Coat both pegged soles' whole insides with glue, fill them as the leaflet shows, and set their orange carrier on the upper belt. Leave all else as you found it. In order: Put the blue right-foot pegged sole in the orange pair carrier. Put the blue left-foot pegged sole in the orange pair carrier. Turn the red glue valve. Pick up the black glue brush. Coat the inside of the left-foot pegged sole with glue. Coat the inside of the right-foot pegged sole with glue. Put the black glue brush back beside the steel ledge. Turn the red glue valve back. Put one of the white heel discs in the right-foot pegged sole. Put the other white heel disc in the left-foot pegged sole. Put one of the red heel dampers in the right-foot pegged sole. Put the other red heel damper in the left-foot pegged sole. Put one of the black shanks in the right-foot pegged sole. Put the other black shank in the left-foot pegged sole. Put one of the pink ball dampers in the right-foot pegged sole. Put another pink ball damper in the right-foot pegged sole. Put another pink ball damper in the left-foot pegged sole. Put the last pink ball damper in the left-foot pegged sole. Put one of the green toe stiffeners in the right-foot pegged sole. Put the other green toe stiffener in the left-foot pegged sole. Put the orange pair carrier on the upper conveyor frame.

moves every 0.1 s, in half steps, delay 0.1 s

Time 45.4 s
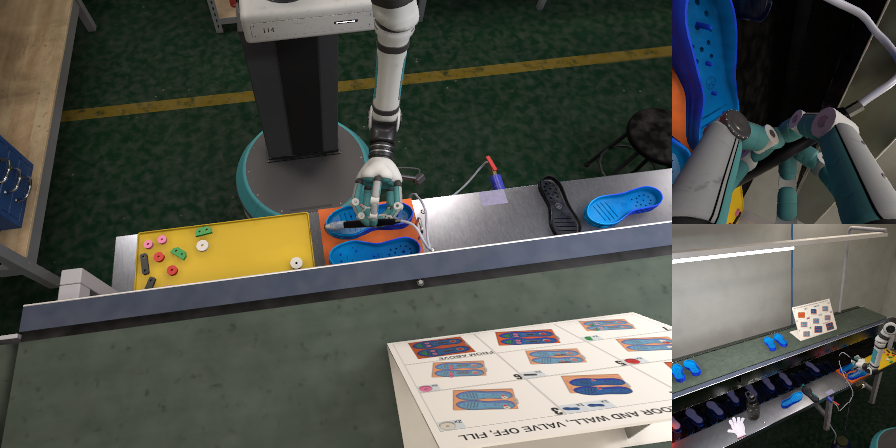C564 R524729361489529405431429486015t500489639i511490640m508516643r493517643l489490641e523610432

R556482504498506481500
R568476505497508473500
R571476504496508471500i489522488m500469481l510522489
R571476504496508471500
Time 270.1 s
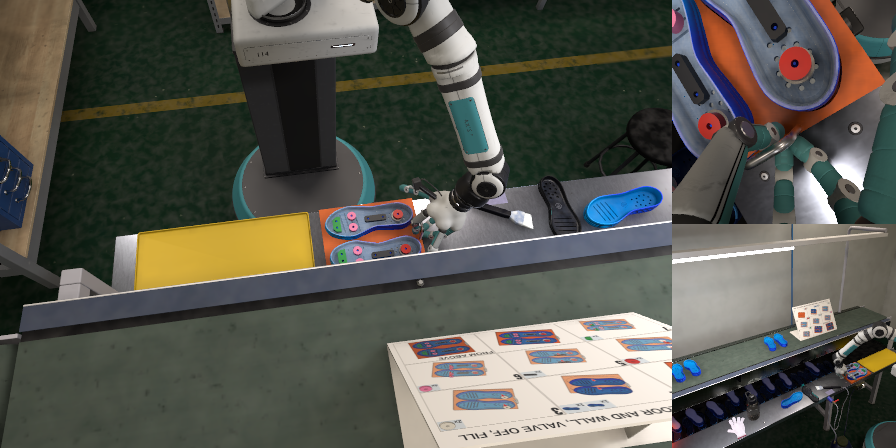C564 R556753369458591495590542512006t500489646i612463629m507509647r493509647l387464629e532619418

Rt500504501m496496500r503496501
Rt500501500r502497498
Rt500510493i499501502m493492493r507490491l502500501
Rt500519485i497501503m488485486r512484485l505501504
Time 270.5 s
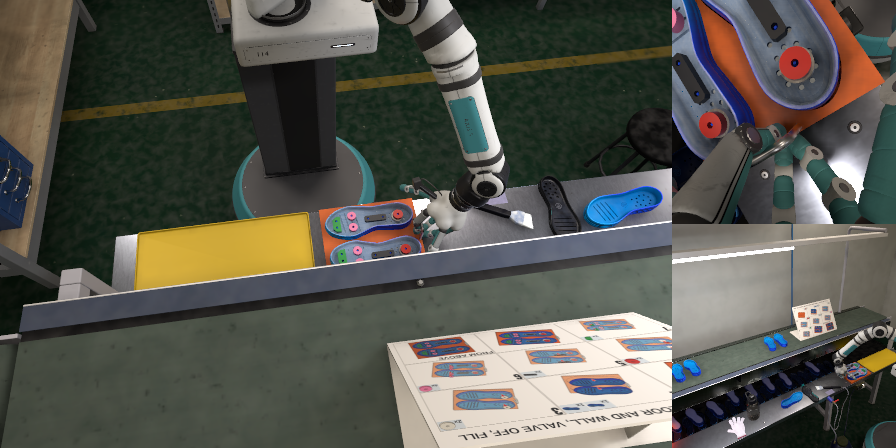C564 R556753369459591495590542512003t500491647i613463629m507508648r494508648l388464630e532619418

Rt500524481i494502505m485481481r516479481l506502505
Rt500520485i494502505m486481483r515480482l506502505
Rt500517488i494502505m486482484l506502505
Rt500515489i494502505r515480482l506502505
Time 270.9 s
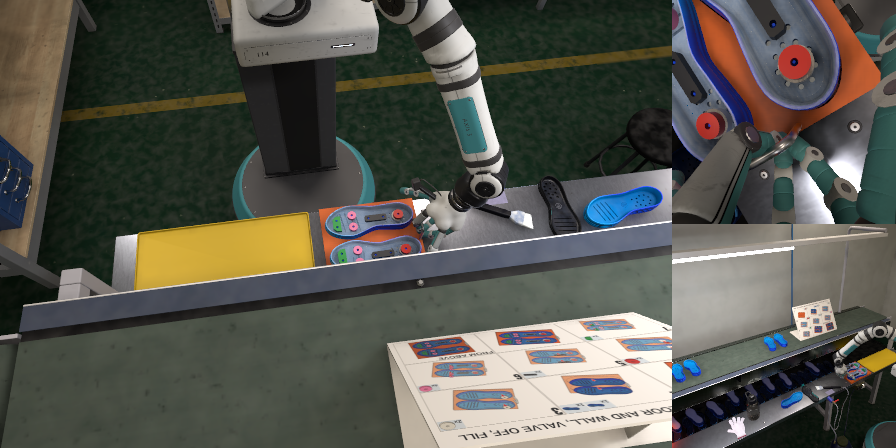C564 R556753369460592495591540512000t500497642i607465634m506507646r494507647l394466635e532619418

Ri494502504l506502504
R496494502i494502504l506502504
R496482502i494502504r516480482l506502504
R497462503i493502504r515480482l507502504
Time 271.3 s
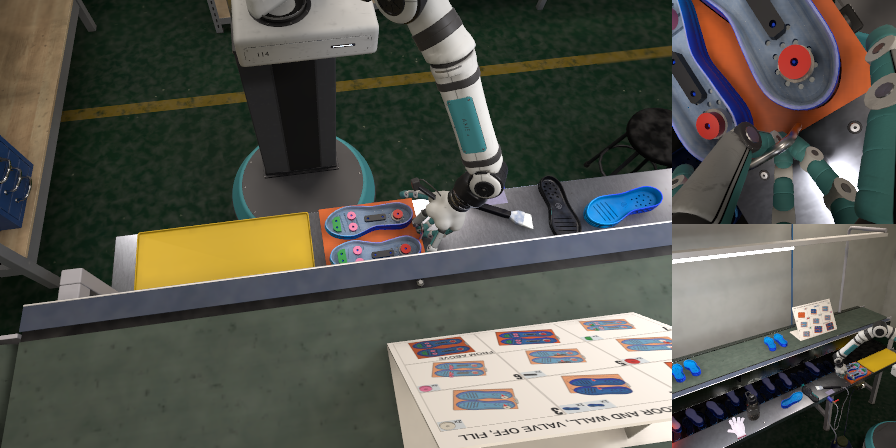C564 R556753369460592495591540512000t500497642i600468639m506507646r495507647l401468640e532618417

R499426503i493502504r515481483
R499396503i494502503
R496384502i495502502l503501501
R495386504l503501501
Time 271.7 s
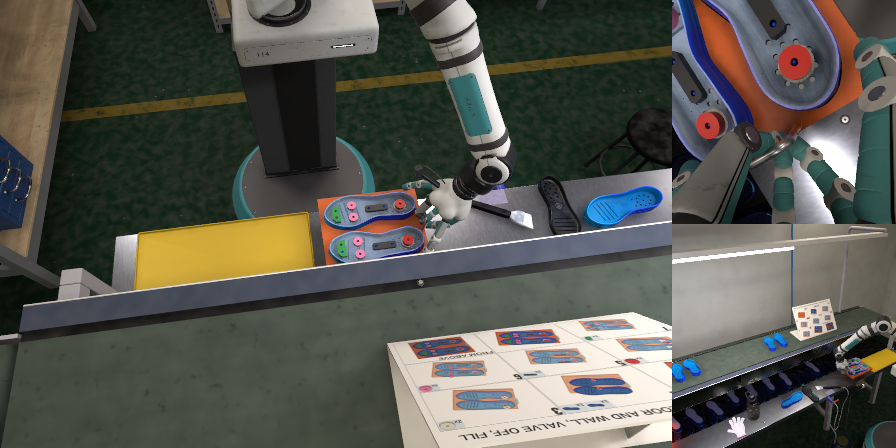C564 R555734369461592495591540512000t500497642i591471644m506507646r495507647l408470644e527604422

R492388506l503501501
R492388506500500504500
R489388505
R489388505500500504500
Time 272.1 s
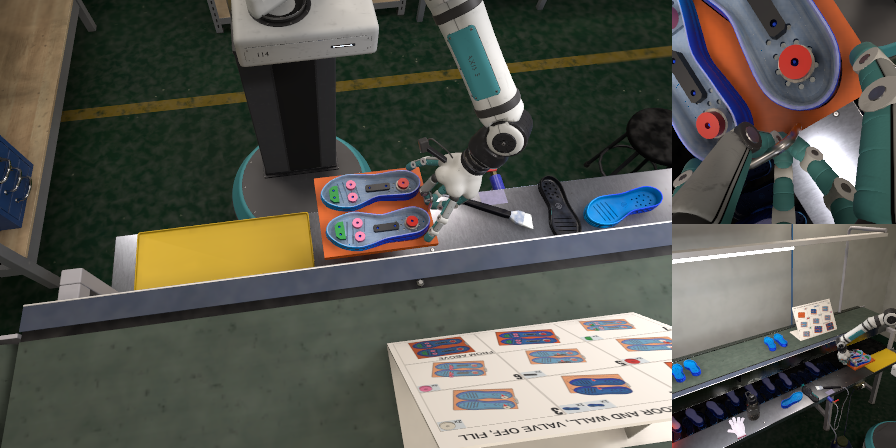C564 R554711370461592495591539512000t500497642i589471645m506507646r495507647l411471645e520589428

R490390507
R490390507502502504500
R490390507
R485390505499500503500
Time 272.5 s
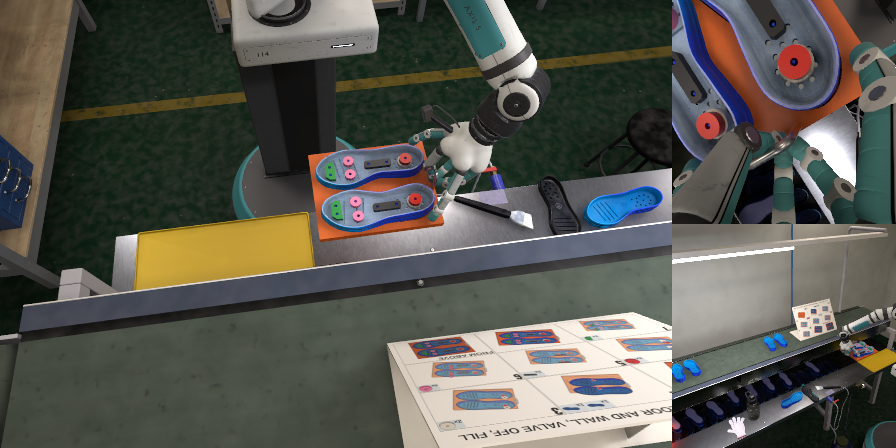C564 R552688371462593496592538512000t500497642i589471645m506507646r495507647l411471645e512579435

R473394503
R457402501
R434424498
R414448494
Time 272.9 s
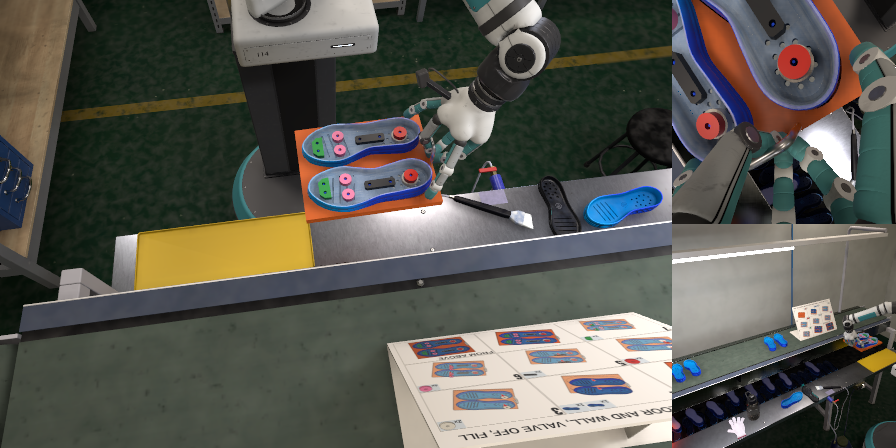C564 R543669371463593495592537512000t500497642i589471645m506507646r495507647l411471645e501570442

R421470493
R441486495
R469494498
R489496500
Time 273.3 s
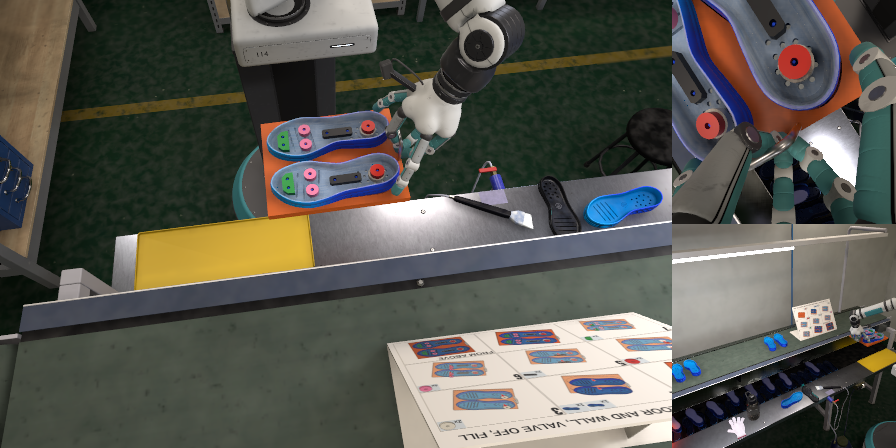C564 R531665369463593495592537512000t500497642i589471645m506507646r495506647l411471645e494566445

hold
R497496503499500507500
R497494503
R497494503499500507500 B500499500
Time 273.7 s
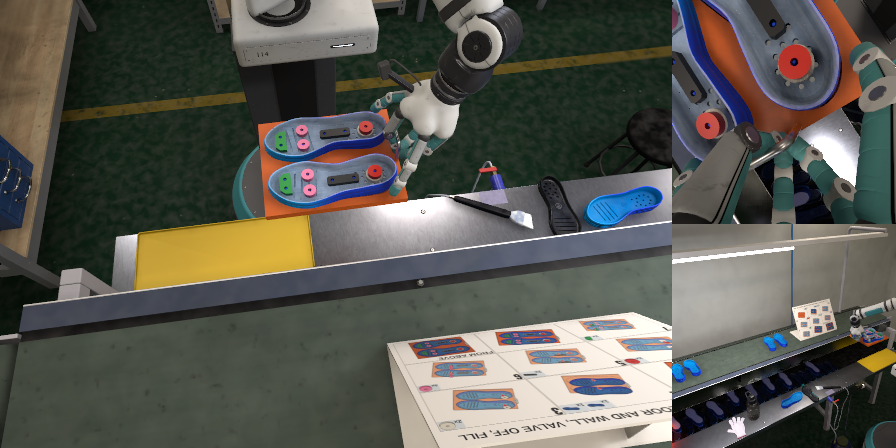C564 R531666369462593495592538512000t500497642i589471645m506507646r495507647l411471645e495566445

B500493500
B500480500
B500466500
R489494500500500504500 B500453499
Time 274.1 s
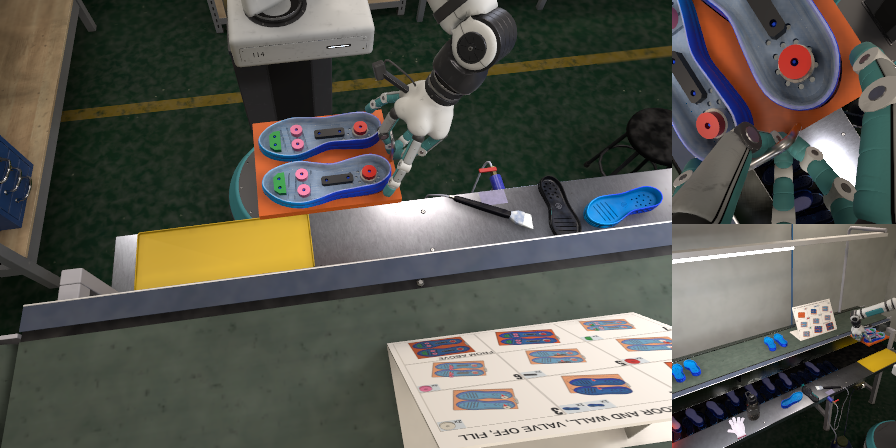C564 R523666368461592495591539512000t500497642i589471645m506507646r495507647l411471645e487566444

R492494501 B500445499
B500440499
B500440499
B500443499
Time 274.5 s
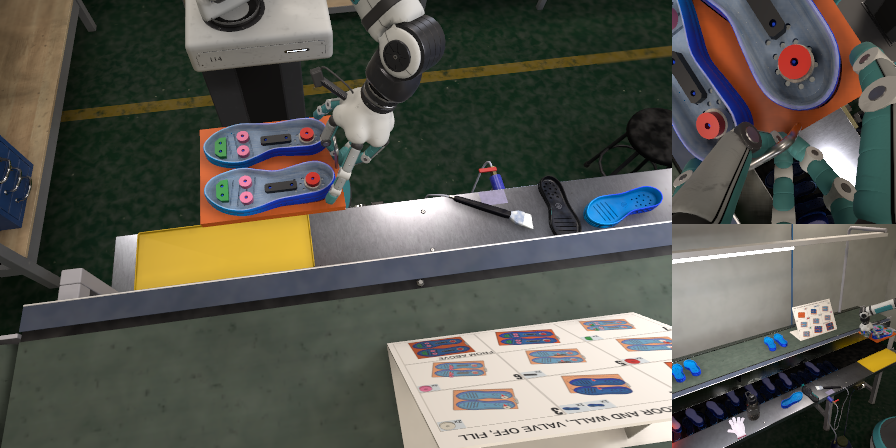C564 R497665365462592495591539512000t500497642i589471645m506507646r495507647l411471645e462567440

B500450499
B500459500
B500472500
B500486500
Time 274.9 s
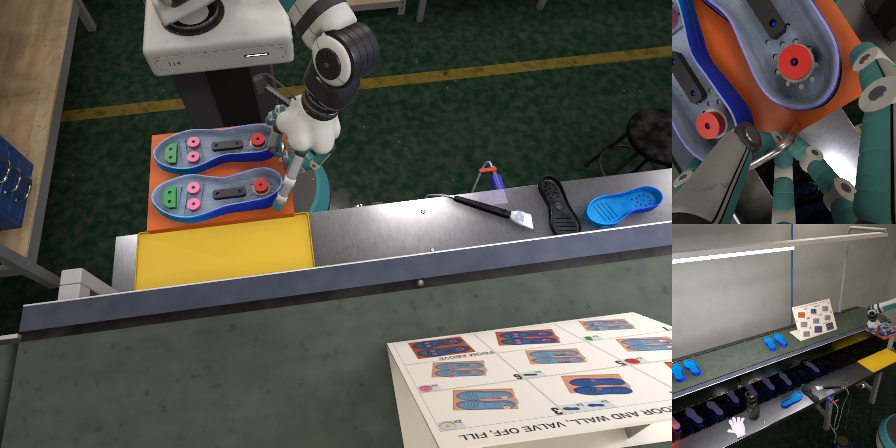C564 R479665362462592495592538512000t500497642i589471645m506507646r495506647l411471645e444567438

hold
hold
hold
hold
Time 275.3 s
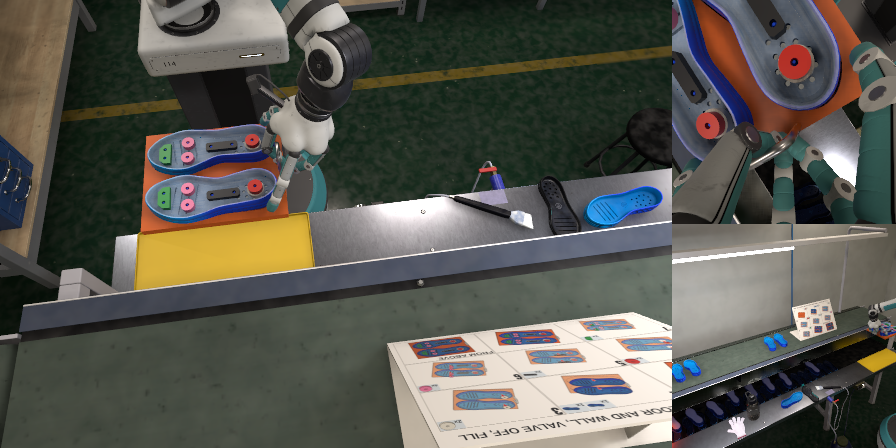C564 R479666362461592495591539512000t500497642i589471645m506507646r495507647l411471645e444567438

hold
R496494486500494504500
R497494469500484504500
R497496443498470505500
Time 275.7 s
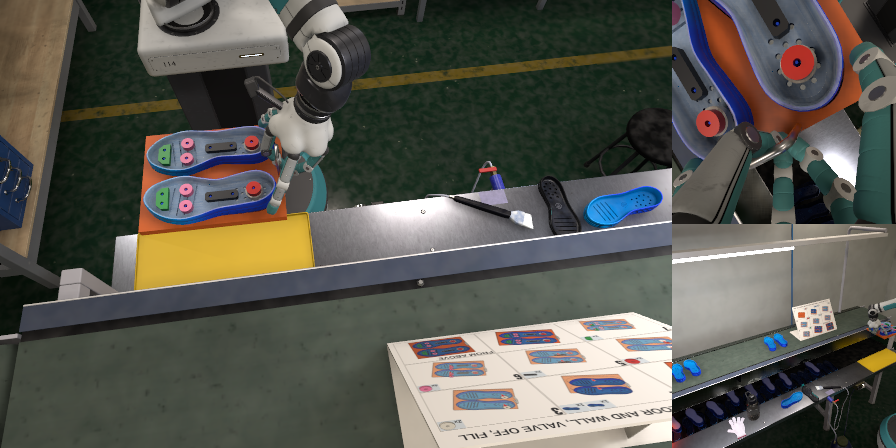C564 R479665359462592493591538517000t500497642i589471645m505507646r494506647l411471645e444567436

R493496424498456505500
R493494420500450504500
R491494425498450505500
R494492433498450505500
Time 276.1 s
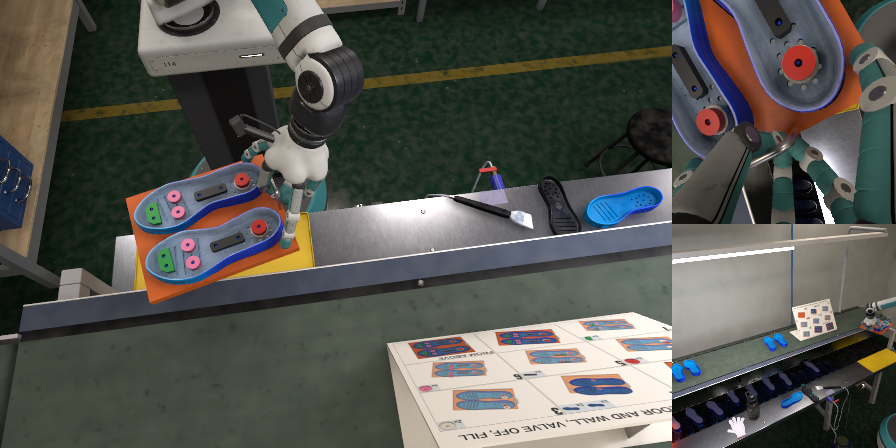C564 R478666341466592481580538546000t500497642i589471645m506506646r495506647l411471645e444570431

R493492435498450505500
R494494437497450503500r514481483
R494494437496450502500
R494492437496450502500
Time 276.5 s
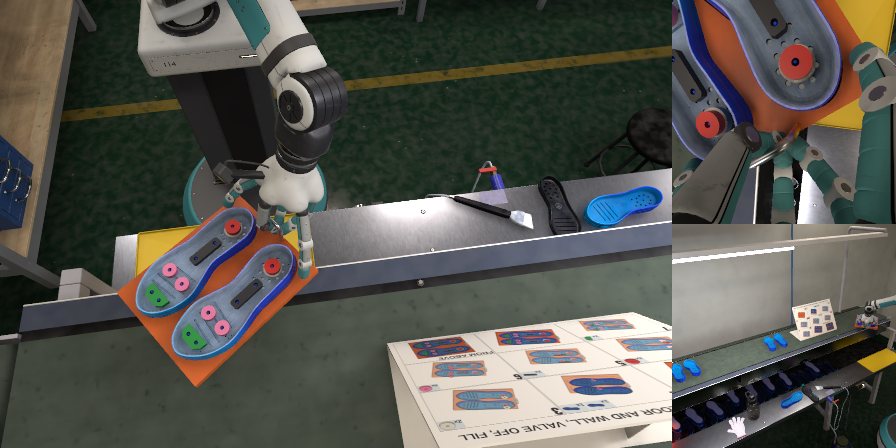C564 R477666329474593472561538570000t500497642i589471645m506506646r494506647l411471645e444571428

R492492438497450503500
R493492435497450503500
R493494433496450502500
R493494429496450500500
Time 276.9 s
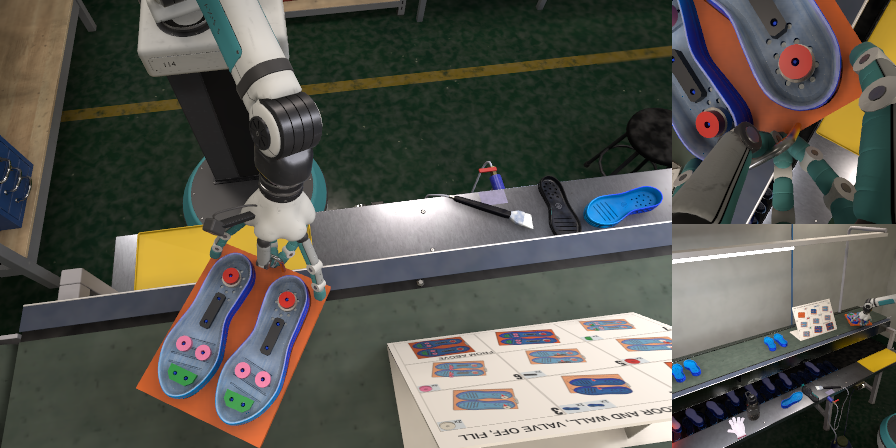C564 R477666312488593466527536589000t500497642i589471645m506506646r495506647l411471645e442575421

R492498427496450500500
R493518429496450502500
R494540437498454501500
R494546461496470500500
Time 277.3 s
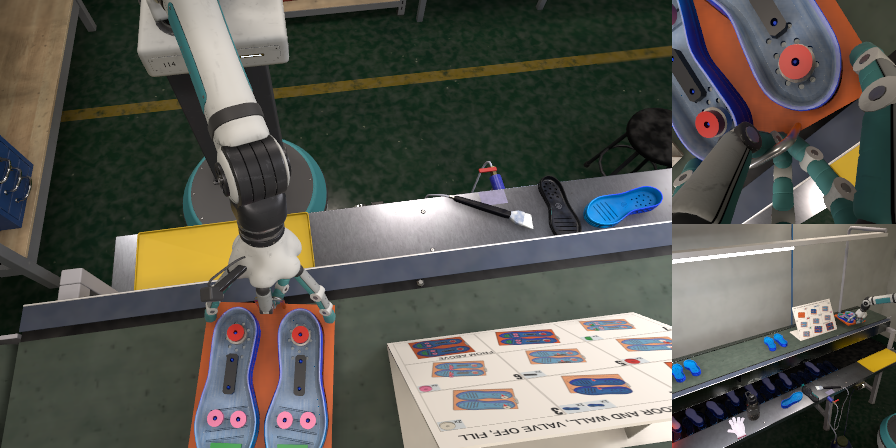C564 R476671297500594466493534594000t500497642i589471645m506506646r495506647l411471645e441583410

R496534486496486500500
R498512501
R499498503493500499500t500515490
R497494503492500497500
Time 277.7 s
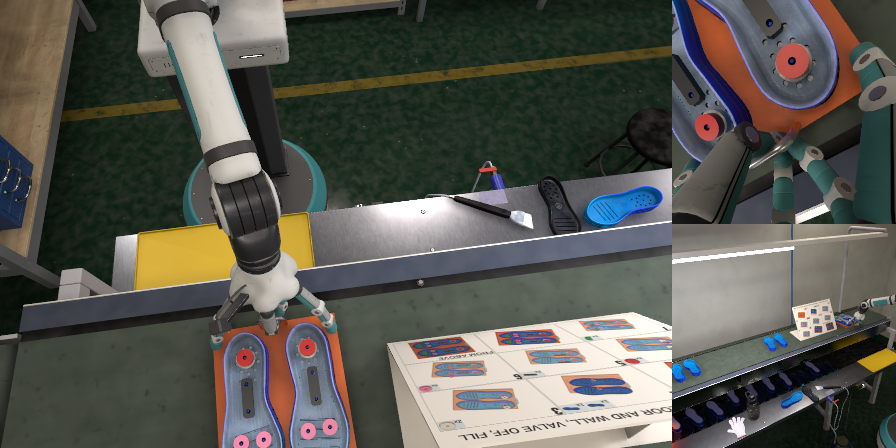C564 R476677295502594467487533593000t500497642i589471645m506506646r495506647l411471645e441586407

R498494501492500497500
R498494501492502497500
hold
R497492503494500496500
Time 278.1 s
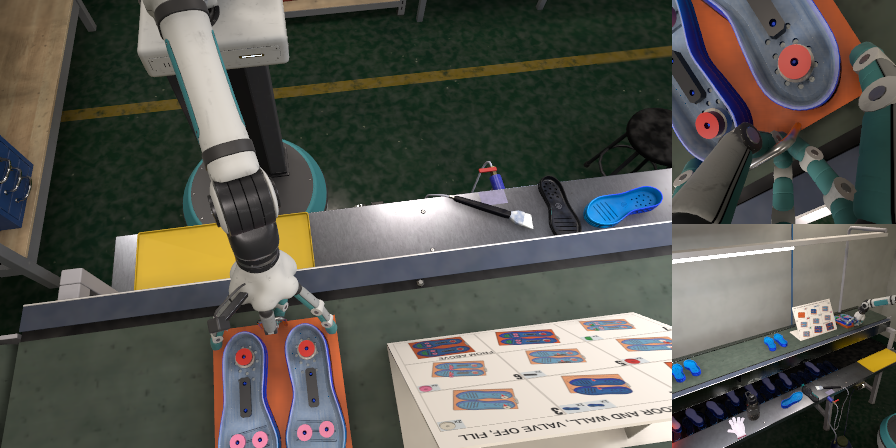C564 R476677295504594465488535593000t500497642i589471645m506506646r495506647l411471645e441585408

hold
hold
R498494501
hold
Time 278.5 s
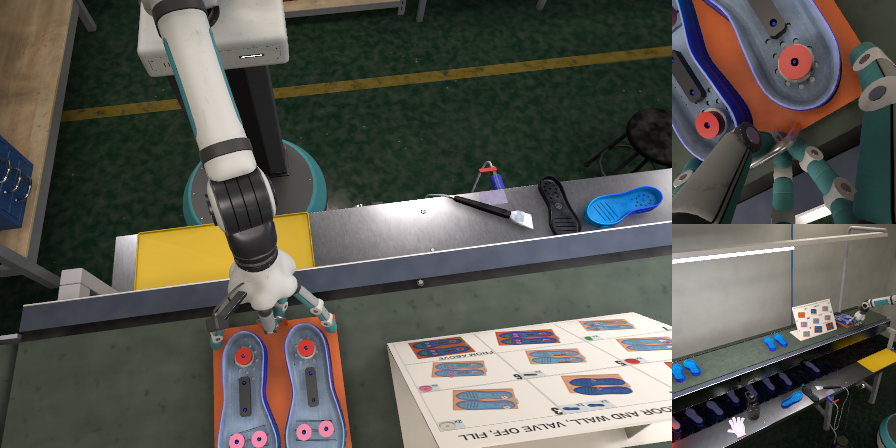C564 R476677295505594465488535593000t500497642i589471645m506506646r494506647l411471645e440585408

R499496503
R497500503
R496504502
R496506502
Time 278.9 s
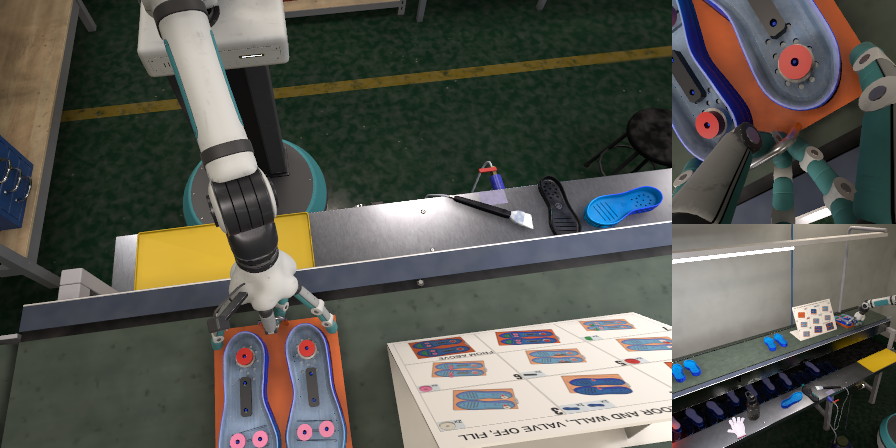C564 R476678295505594465488535593000t500497642i589471645m506506646r494506647l411471645e440585408

R498506501
R499506503
R497506503
R497508503
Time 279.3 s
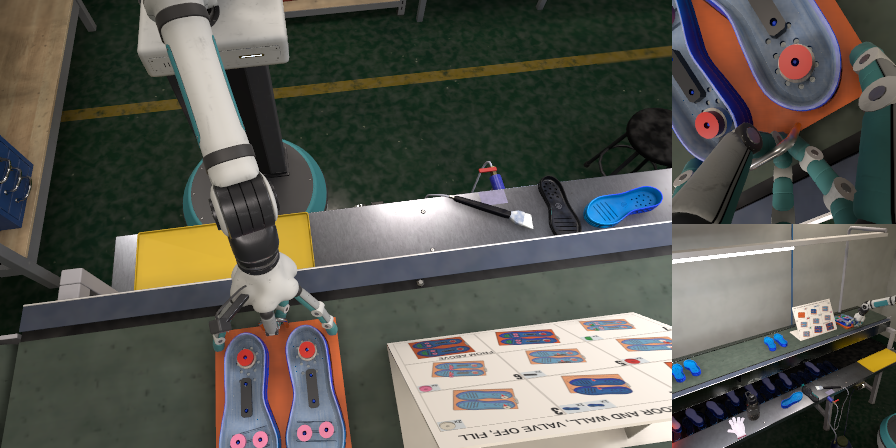C564 R476680294505593464488536592000t500497642i589471645m506506646r494506647l411471645e441585407

R497494503496500500500
hold
R498494501
hold
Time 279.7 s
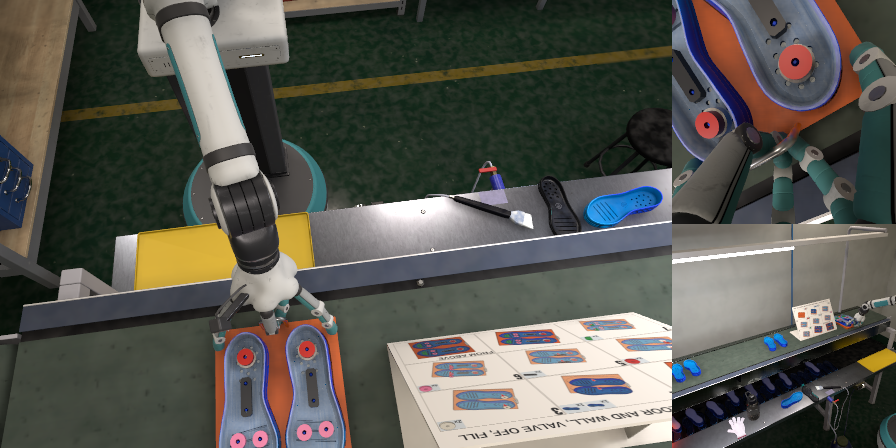C564 R476680295505593464488536592000t500497642i589471645m506506646r494506647l411471645e441585408

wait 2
R498498501500500500500t500513491m488485487r513484486
Rt500505496m495494495r506493495
Rt500499500m500501500r500501500
R496498502497500499500
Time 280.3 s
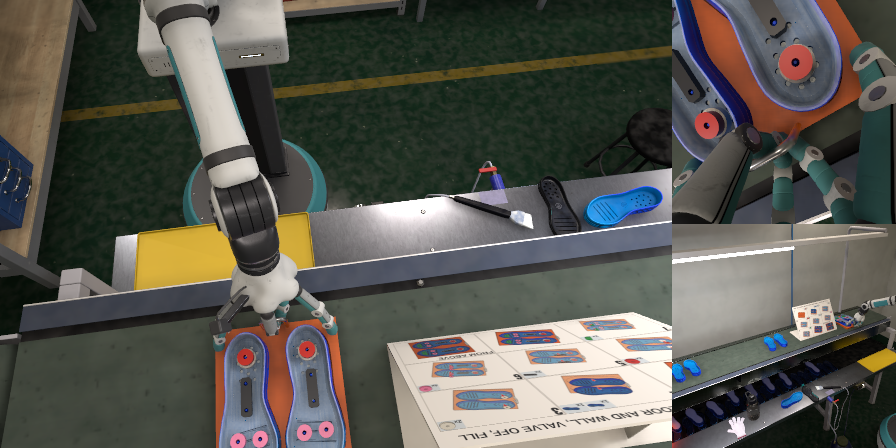C564 R476680295505594465488535593000t500497642i589471645m506506646r494506647l411471645e441586407

Rt500499500m500500499r500500499
Rt500499500m500500499r500500499
Rt500497500i502499499m501502499r499502499l498500499
R499498503t500491502i507498497m503505500r496506500l493498497
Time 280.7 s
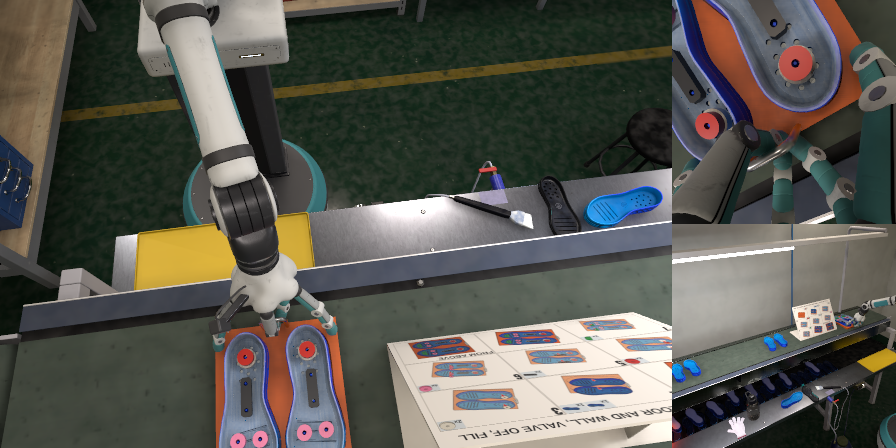C564 R476680294505593465488536593002t500494642i589471645m508508646r493508647l411471645e441586407

Rt500487503i512496493m504508500r495508500l485495492
Rt500485503i513496492m506509501r494510500l485495490
Rt500489502i512496491m505508501r495508500l489496492
Ri509497493l492497493
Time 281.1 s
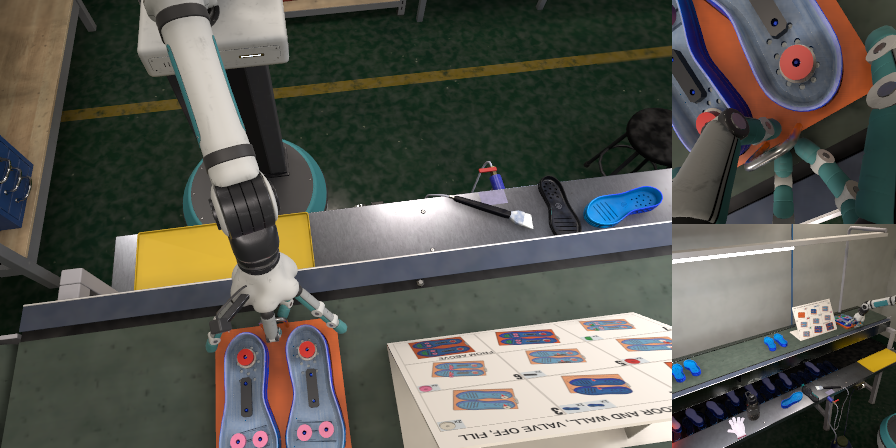C564 R476680294505593464488536593028t500478646i603467636m513517646r487517646l396466637e441586407

Rt500497501i507498495l491497492
Rl493498494
Ri503499498l497499497
R496484502i503499498
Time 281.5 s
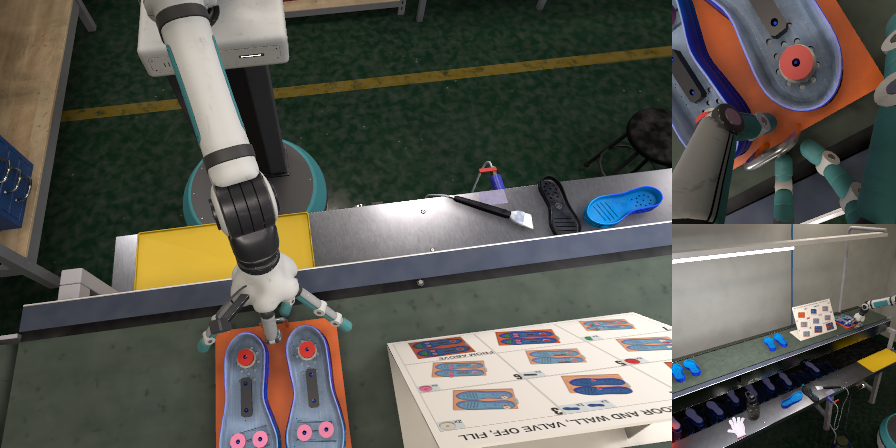C564 R476680294505593464488536593033t500475647i611464631m515520647r485520647l388463630e441586407

R496464502
R497434503
R498412505
R495410524
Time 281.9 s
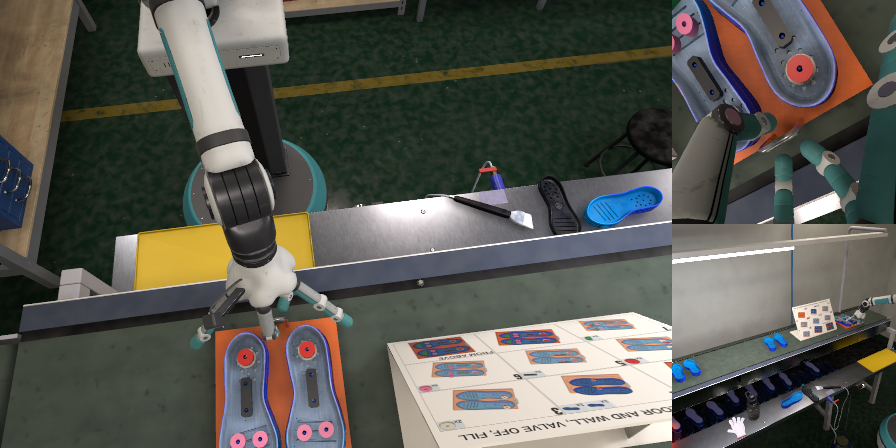C564 R476667295505593464488536592033t500475647i612464630m515520647r485520647l388463629e440582410

R491424550
R486454578
R485480596
R487496589
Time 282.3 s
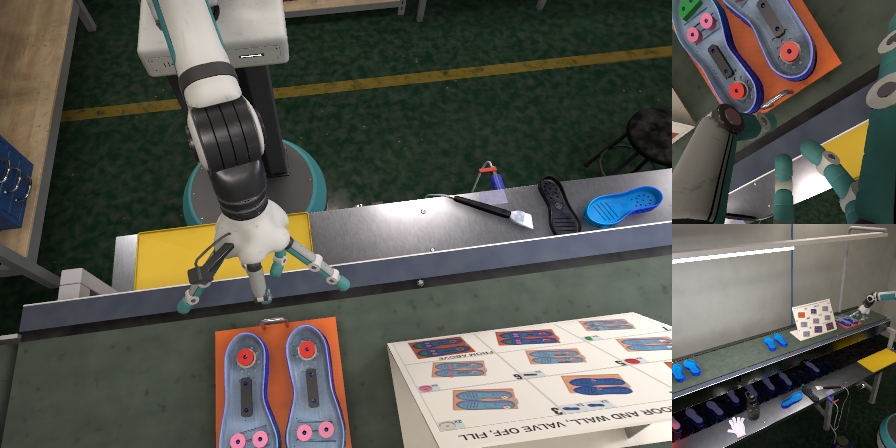C564 R475657307505593464488536592033t500475647i612464630m515520647r485520647l387463629e437574420

R487498571
R492500543
R496500517
hold
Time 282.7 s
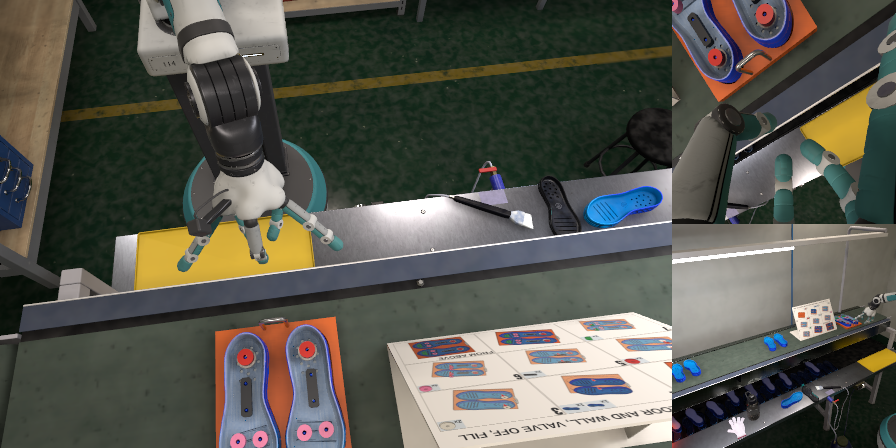C564 R473657319505593464488536592033t500475647i612464630m515520647r485520647l387463629e433567432

hold
hold
hold
hold
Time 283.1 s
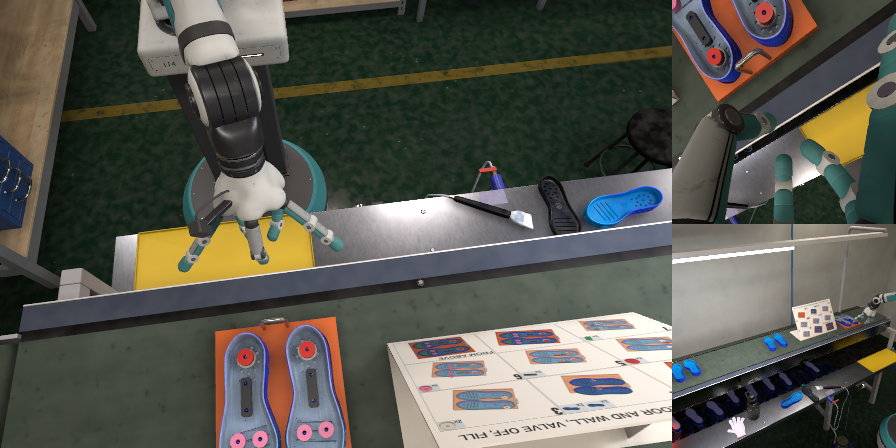C564 R473657319505593464488536593033t500475647i612464630m515520647r485520647l387463629e433567432

hold
hold
hold
hold
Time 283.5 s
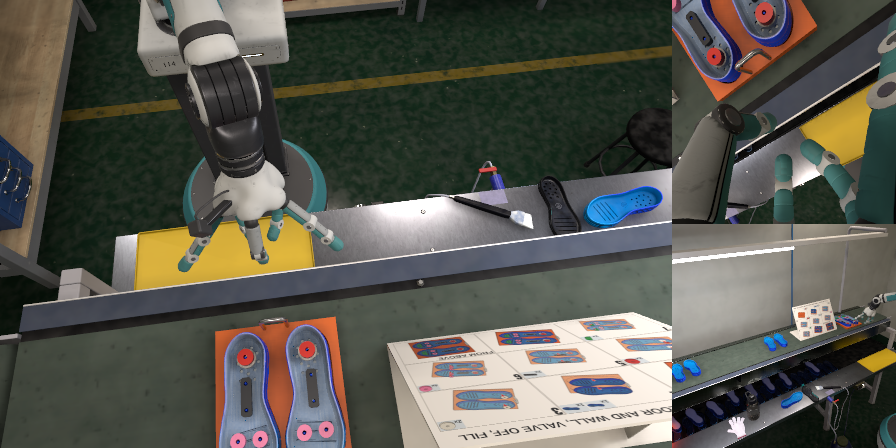C564 R473657319505593464488536593033t500475647i612464630m515520647r485520647l387463629e433567432

hold
